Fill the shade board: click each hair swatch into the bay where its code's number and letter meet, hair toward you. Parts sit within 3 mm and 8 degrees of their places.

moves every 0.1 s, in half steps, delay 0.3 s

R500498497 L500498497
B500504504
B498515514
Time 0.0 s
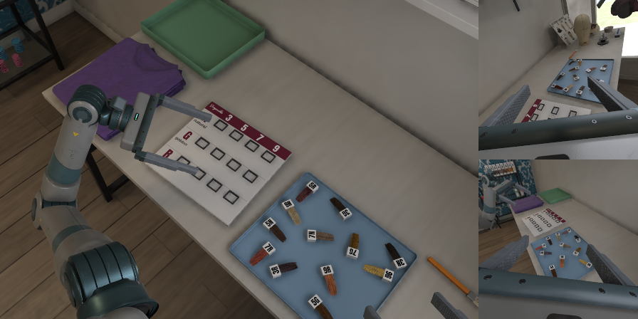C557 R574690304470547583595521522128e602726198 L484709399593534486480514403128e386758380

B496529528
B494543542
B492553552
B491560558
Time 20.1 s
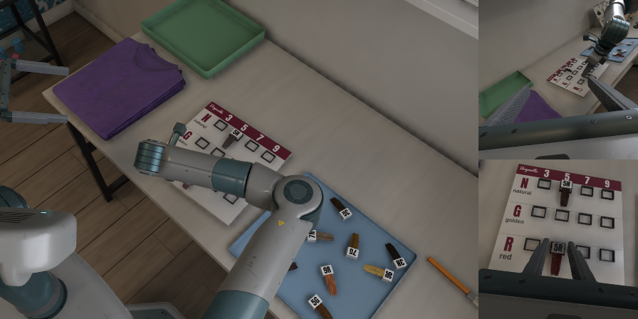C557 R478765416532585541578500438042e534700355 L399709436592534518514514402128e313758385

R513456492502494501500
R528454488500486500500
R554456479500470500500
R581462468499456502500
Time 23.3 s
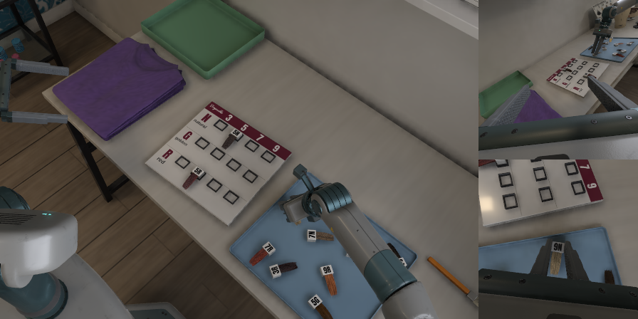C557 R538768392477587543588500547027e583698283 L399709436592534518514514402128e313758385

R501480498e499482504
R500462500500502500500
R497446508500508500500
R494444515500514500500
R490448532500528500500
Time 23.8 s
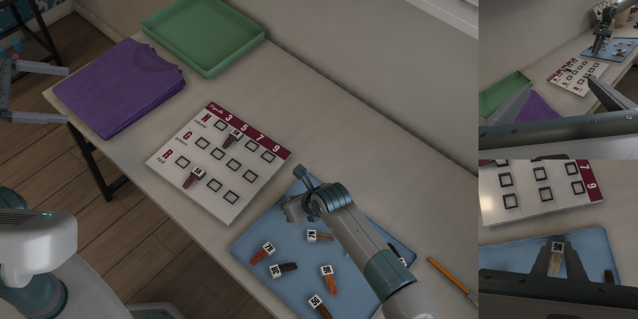C557 R538767392477587544588500547027e583698283 L399709436592534518514514402128e313758385

R485454550500542500500
R480464571500562500500
R475474588500576500500
R472484600503586500500
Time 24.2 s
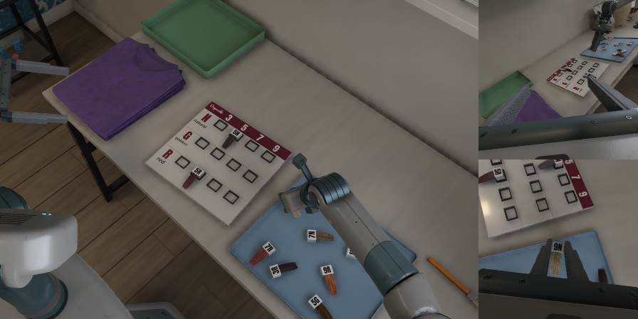C557 R538759395481587545592500539027e583692285 L399709436592534518514514402128e313758385

R471494604503590500500
R471502604503592500500e423494656
R471508601503592500500
R473512591503584500500
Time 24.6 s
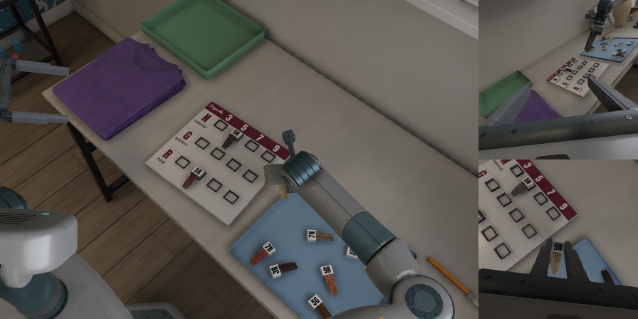C557 R534756410502587548600500496027e576688305 L399709436592534518514514402128e313758385

R478516577502572497500
R483520556501554498500
R488522538501538498500
R492518521501524498500
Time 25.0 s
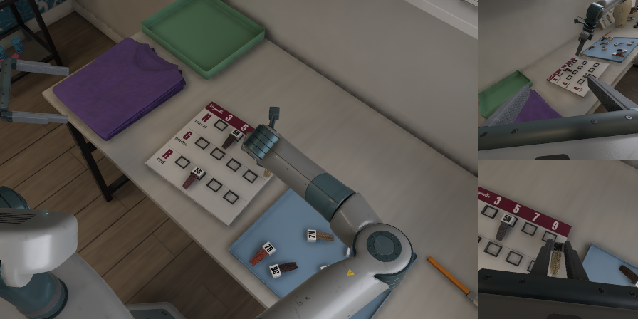C557 R530757424521587544590500457027e567688323 L399709436592534518514513402128e313758385

hold
hold
hold
hold
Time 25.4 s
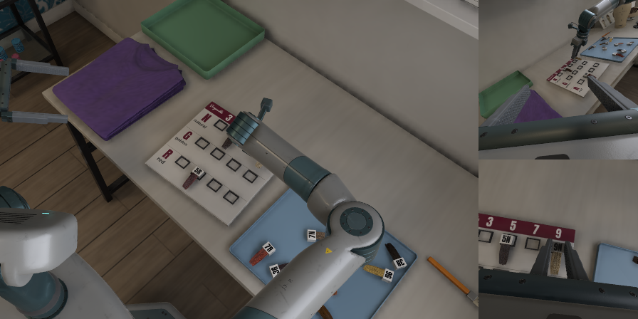C557 R528761430530587539579500439027e558691335 L399709436592534518514514402128e313758385

R500508497502500501500
R500516497
R500522497
R500522497
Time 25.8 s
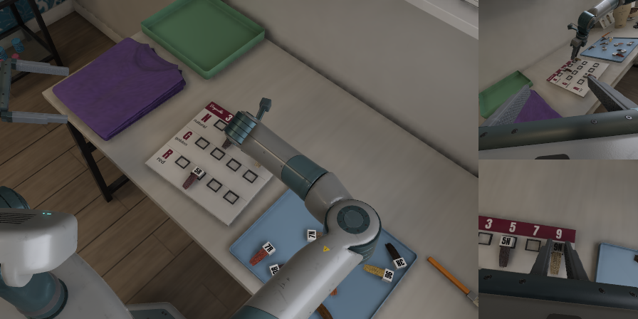C557 R528761431531587539578500438027e557691336 L399709436592534518514514402128e313758385

R501520498
R501520498
R501522498
R501526498
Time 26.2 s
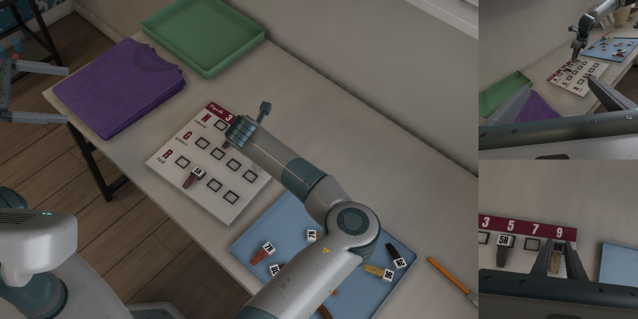C557 R528765431531587539578500438027e557694336 L399709436592534518514514402128e313758385

R501528498499500502500
R501526498
R501512498
R501498498
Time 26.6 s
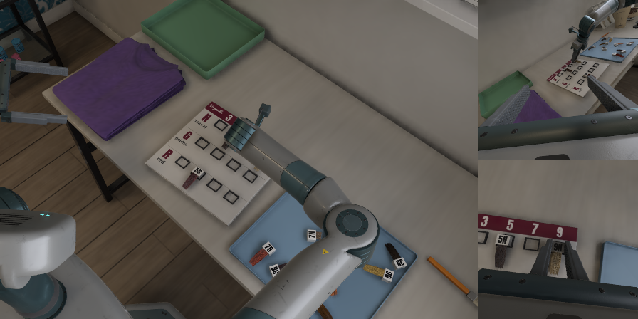C557 R528766431531586540578501438027e557695336 L399709435592534518514514402128e313758385

R501496498
hold
hold
hold
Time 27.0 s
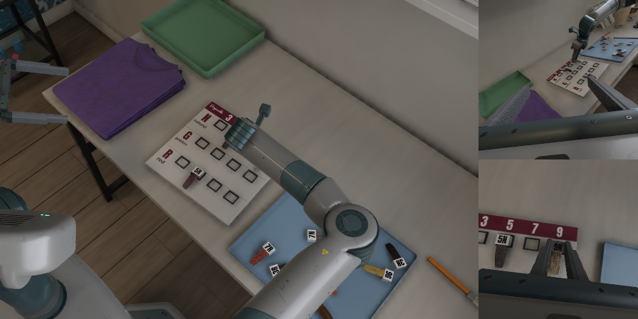C557 R528766431531587539578500438027e557695336 L399710436592534518514514402128e313758385

hold
R501496498500500500515
R501498498
R500496497
R500492497
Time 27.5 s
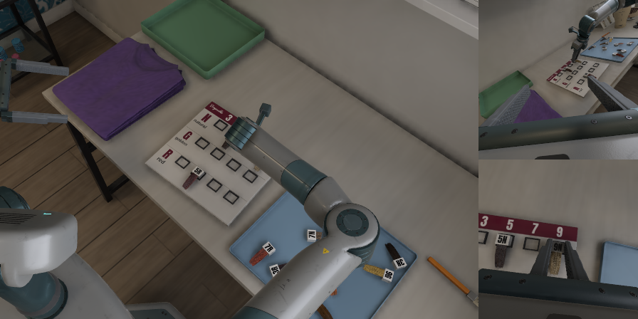C557 R528766431531587539578500438027e557694336 L399709436592534518514514402128e313758385

R500478497
R500464497e501476498
R499456487e502466497
R499454473499502502500e512468486
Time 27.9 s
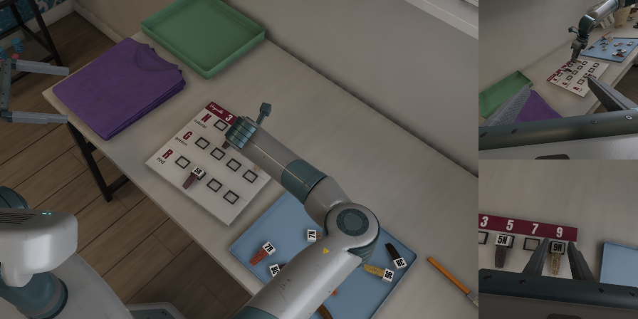C557 R528765431531587539578500438042e557694336 L399709436592534518514514402128e313758385

R499458446499504502500e520470475 Le500500500
R500462420499508502500
R499470390499510502500
R499476365497514500500
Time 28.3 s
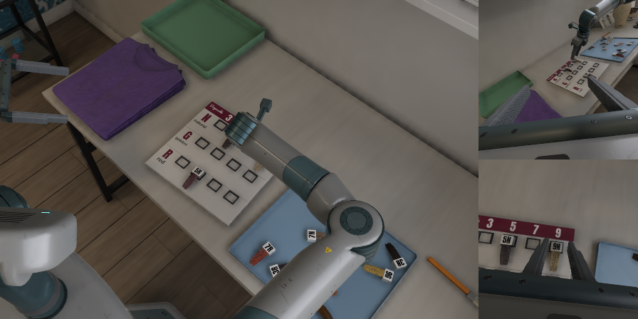C557 R528759429531587539578501437042e557690335 L399709436592534518514513402128e313758385

R497486347496514502500
R497492340496516502500
R497498337496516502500e548494428
R498504335496516502500e541496431
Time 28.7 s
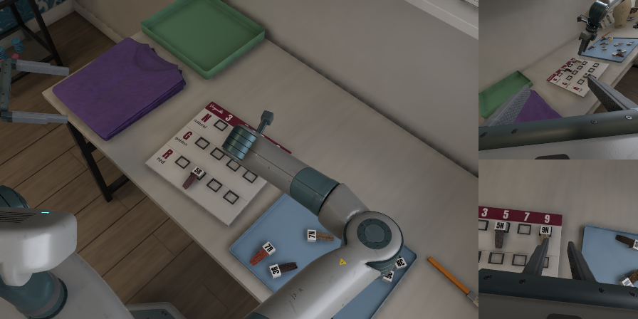C557 R527754413532587537574501433042e563686328 L399709436592534518514514402128e313758385

R498510335496516502500e538498431
R498516338496516502500
R498522352496516502500
R499528372496514502500
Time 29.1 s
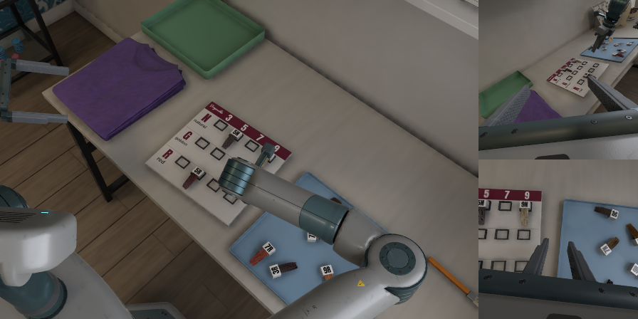C557 R527754388534588533569501428042e571685317 L399709436592534518514514402128e313758385

R498534401496510502500
R499534428496508502500
R499526456
hold
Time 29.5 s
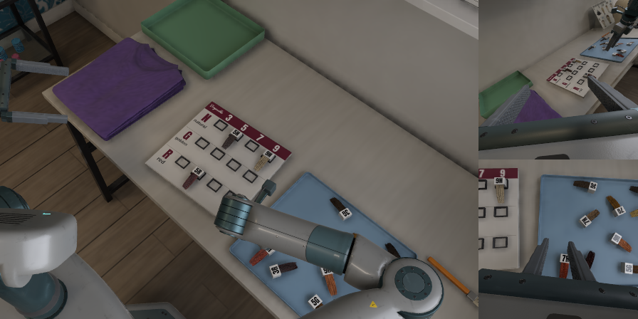C557 R526758367535589530563501423042e576687307 L399709436592534518514514402128e313758385

hold
hold
hold
hold
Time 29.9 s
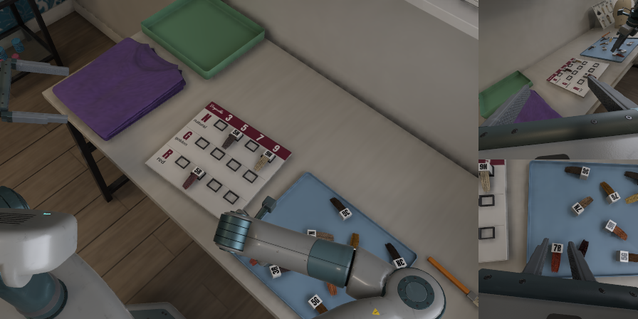C557 R526762360535589528561501421042e577691304 L399709436592534518514514402128e313758385

R498520499501496498500
R498538499501492498500e501524498 Le500498500
R498544499
R501534498
hold
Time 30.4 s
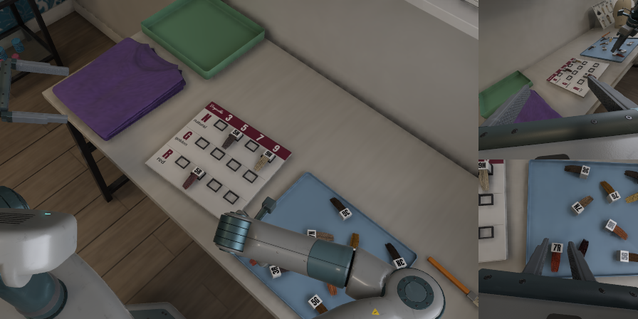C557 R526763360535589528562500421042e577692304 L399709436592534518514514402128e313758385

R500508497500500500460
R500502497500500500460
R498500499500500500466
hold
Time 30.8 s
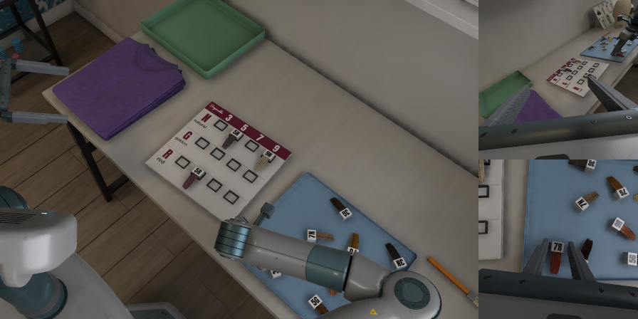C557 R526768360535589529564500423042e577695303 L399709436592534518514514402128e313758385

hold
R501500498
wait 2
R501480498
R500462500
R493446507
R483444517500498500500
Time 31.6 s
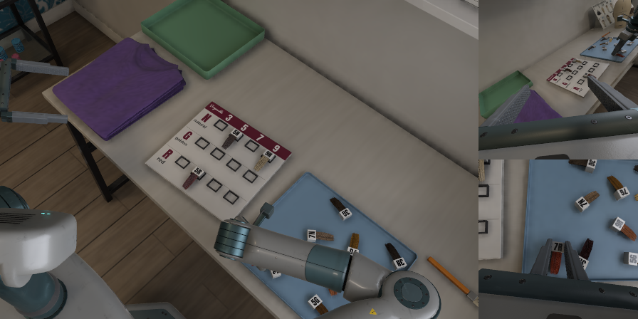C557 R526768360535589529564500423027e577696303 L399709436592534518514514402128e313758385

R468448536500494500500e478458546
R452456559500492500500e468462568
R432466584500488500500e448472595
R416474603502486501500e433478610
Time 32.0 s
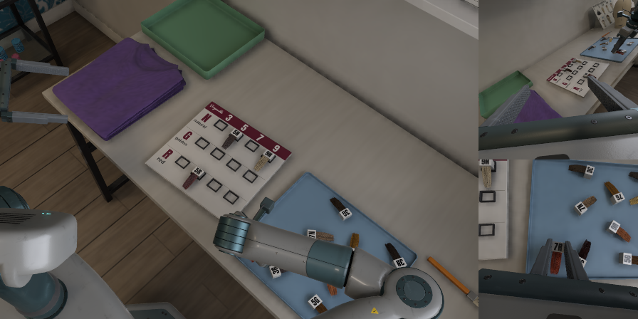C557 R525762361535589529564500423027e577692305 L399709436592534518514514402128e313758385

R406486615502484501500
R401494621502484501500
R398502622502484501500
R398510622502484501500e411508604
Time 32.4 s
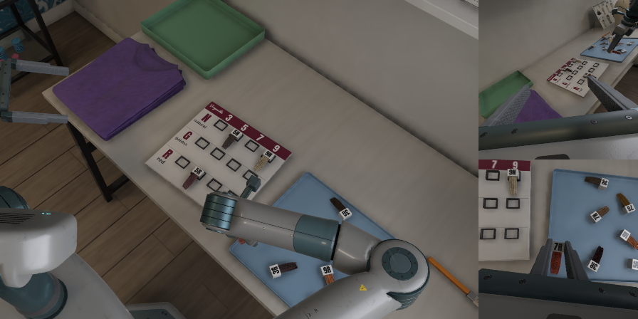C557 R516757372533589530568500427027e570686317 L399709436592534518514514402128e313758385

R407516609503484500500e416512590
R422520594503486500500
R441524571
R457524551503494502500
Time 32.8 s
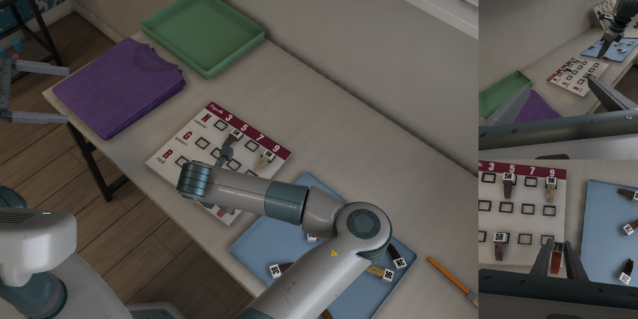C557 R501756391531589533574500432027e558687335 L399709436592534518514514402128e313758385

R475518529502496501500
R488510514
hold
hold
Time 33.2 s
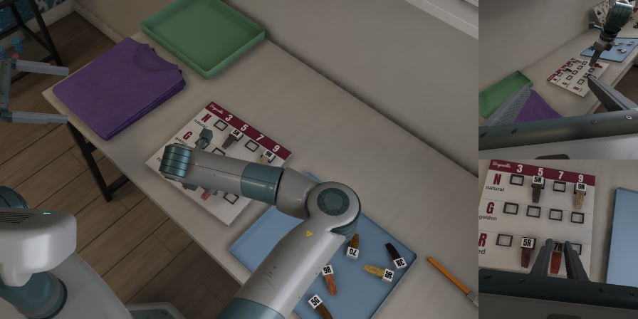C557 R491760405529589535577500437027e548689345 L399709436592534518514514402128e313758385

hold
R500508497
R501514496
R501520496
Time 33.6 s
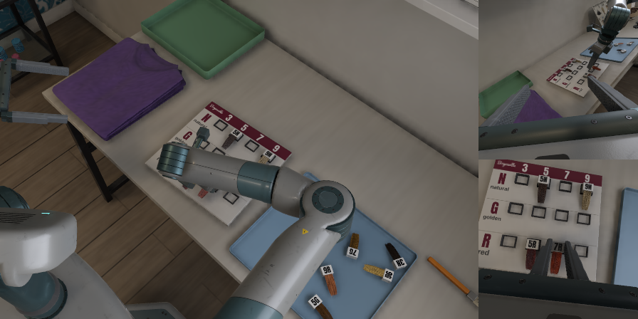C557 R489762407528589535578500437027e546690346 L399709436592534518514514402128e313758385

R501520496
R500522497
R501522498
R501524498
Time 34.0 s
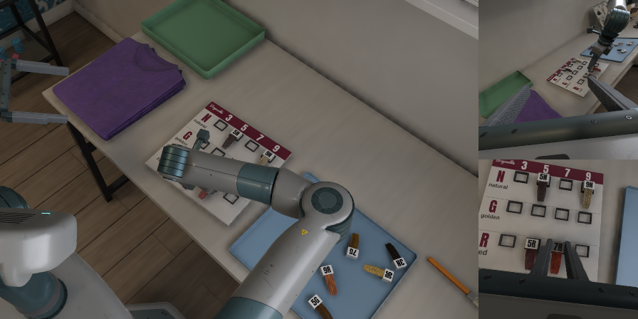C557 R489764406528589535578500437027e546692346 L399709436592534518514514402128e313758385

R501526498500498500500
R501528498
R501524498
R500510497
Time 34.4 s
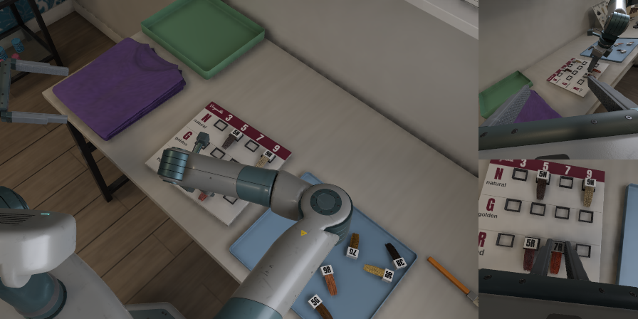C557 R489766406529589536578500437027e546693346 L399709435592534518514514402128e313758385

R500498497
R500494497
hold
hold
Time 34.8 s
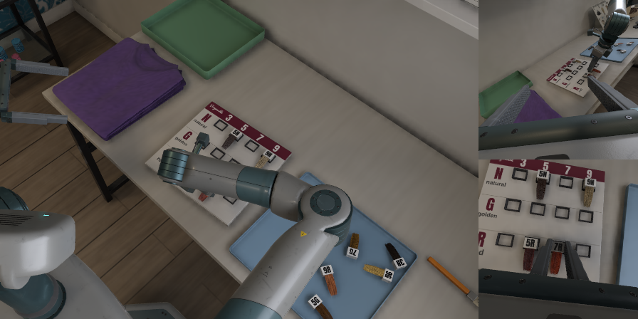C557 R489766406529589536578500438027e546694346 L399709436592534518514514402128e313758385

hold
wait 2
R500496497500500500515
hold
R500496497
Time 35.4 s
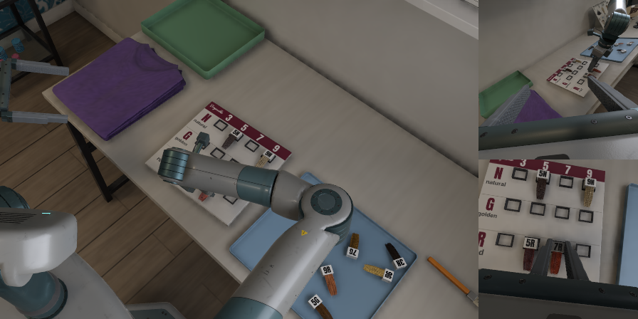C557 R489766406529589536578500438027e546694346 L399709436592534518514514402128e313758385

R501494498
R501480498
R502464497499498502500e506470495
R507454493499492502500
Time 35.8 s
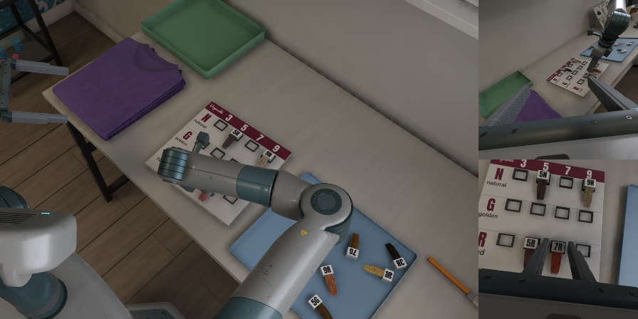C557 R489765406529589536578500437042e546693346 L399709436592534518514514402128e313758385

R518452488499482502500
R534458480500466500500
R551462469499450502500
R571472457497430500500
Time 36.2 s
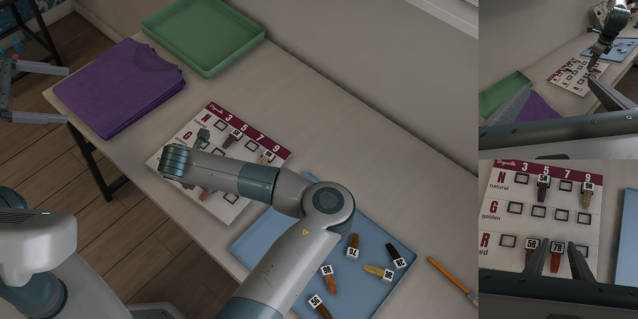C557 R490762406528589536579500438042e547690346 L399709436592534518514514402128e313758385

R585478447496414502500e624484347
R594486441497404500500e624494326
R596490440497402500500e605480325
R592496442497406500500e585486335
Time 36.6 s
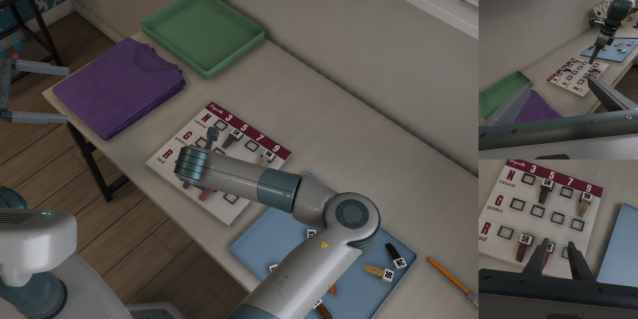C557 R496756403519590540591500457042e557686335 L399709436592534518514514402128e313758385

R588496447497410500500e566494353
R585496447499412502500e551504367
R585498447497414500500
R585498447498414499500
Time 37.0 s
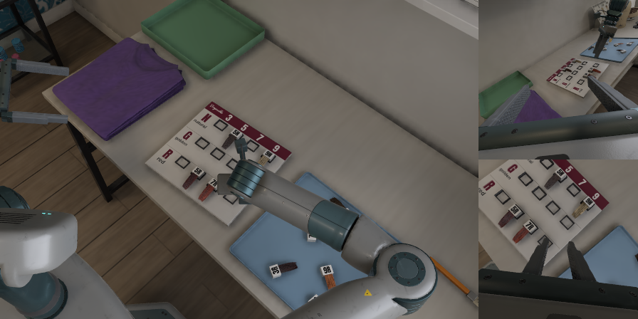C557 R512754393495591542599500512042e577683303 L399709436592534518514514402128e313758385

R585498447498414499500e522534423
R587500446498410499500e517560441
R593506440498406499500e513564458
R598512437500400497500
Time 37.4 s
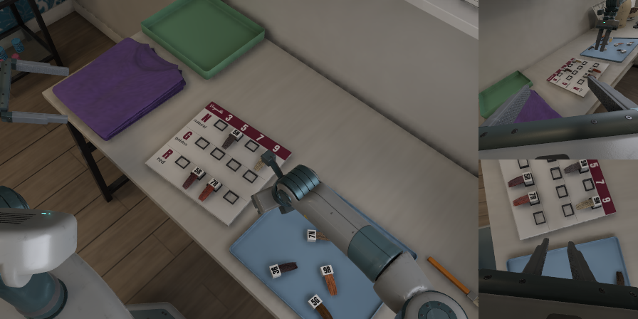C557 R524754386479591535587501550042e581684290 L399709436592534518514514402128e313758385

R596518435500402497500
R587524441500412497500
R572530453500428497500
R554534464500446497500
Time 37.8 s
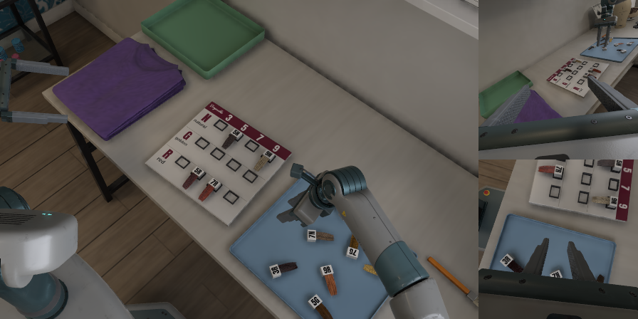C557 R538755378467592521554501584042e583693282 L399709436592534518514514402128e313758385

R534532475500464497500
hold
hold
hold
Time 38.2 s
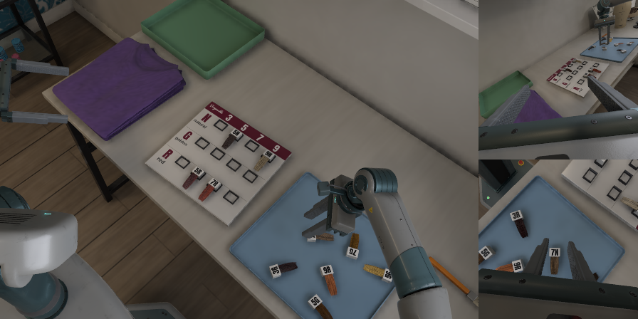C557 R550759370462592506515500599042e584697281 L399709436592534518514514402128e313758385

hold
hold
R503518500498498499500
R503536500500496497500
